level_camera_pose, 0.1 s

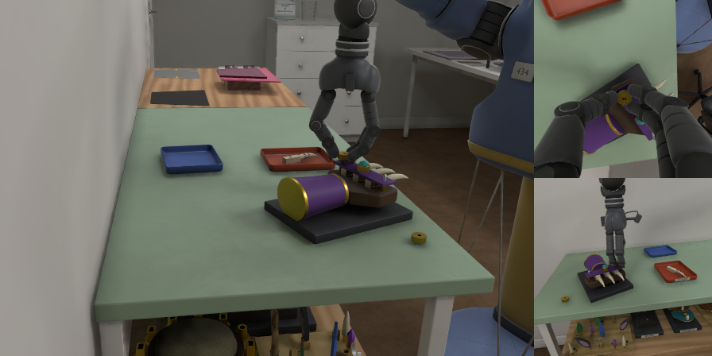R 158 301 996, 0 100 0, 99 0 -11, 14, tips 0 -19 176, 15 16 178, -15 17 178. Camera 1225, 1 34 94, 100 -3 0
R539575499500600500599500489014t500500500i500500500m500500500

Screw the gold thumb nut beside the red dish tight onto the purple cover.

R540575499500600500585500448001t500508497i500494498m500494498
